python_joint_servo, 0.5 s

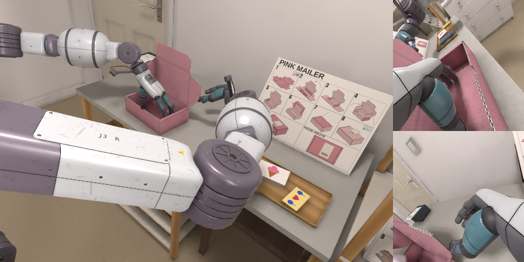R joints 93 44 -78 72 137 -32 2, 892 -136 121, -14 87 -47, 99 13 -4, 41, tips 21 27 153, 30 89 154, 6 89 155. L joints 89 35 -72 86 86 -54 -46, 781 36 20, 14 0 -99, -10 100 -2, 119, tips 21 12 152, 30 -130 152, 6 -127 154. Torso joints 417. Base. Camera 135 -665 641, 64 47 -60, 64 -76 9
right.servo_j([1.627, 0.772, -1.355, 1.255, 2.385, -0.558, 0.042])
right.gripper.move(0.041)
right.move_thumb(0.021, 0.027, 0.153)
right.move_index(0.030, 0.089, 0.154)
right.move_middle(0.006, 0.089, 0.155)
left.servo_j([1.560, 0.612, -1.259, 1.509, 1.501, -0.951, -0.800])
left.gripper.move(0.119)
left.move_thumb(0.021, 0.012, 0.152)
left.move_index(0.030, -0.130, 0.152)
left.move_middle(0.006, -0.127, 0.154)
torso.move(0.417)
base.move(0.000, 0.000, 0.000)

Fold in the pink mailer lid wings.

right.servo_j([1.620, 0.855, -1.402, 1.443, 2.336, -0.454, 0.124])
right.gripper.move(0.042)
right.move_thumb(0.022, 0.027, 0.154)
right.move_index(0.030, 0.088, 0.155)
left.servo_j([1.556, 0.603, -1.269, 1.490, 1.494, -0.953, -0.801])
left.gripper.move(0.105)
left.move_thumb(0.024, 0.007, 0.153)
left.move_index(0.030, -0.128, 0.154)
left.move_middle(0.006, -0.129, 0.155)
